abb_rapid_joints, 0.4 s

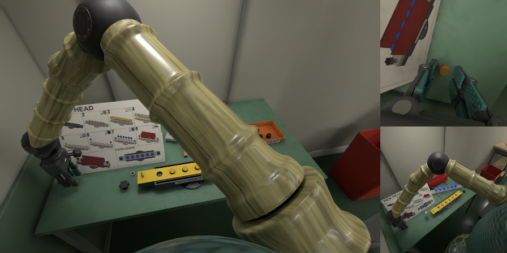R joints 117 -19 38 84 140 42 168, 675 269 900, 0 -1 -100, -98 19 0, 35. Torso joints 724. Base. Head -22 44. Camera 126 -31 1576, 67 -27 -70, -38 -93 0
MoveAbsJ [117.2,-18.7,38.0,84.1,139.6,42.4,167.6], vmax, fine, tool0;
g_MoveTo 35.1;
Set_torso [724.2];
Set_base [0.0,0.0,0.0];
Set_head [-22.0,44.0];

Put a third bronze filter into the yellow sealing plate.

MoveAbsJ [116.3,-19.0,37.4,84.0,139.1,41.5,167.8], vmax, fine, tool0;
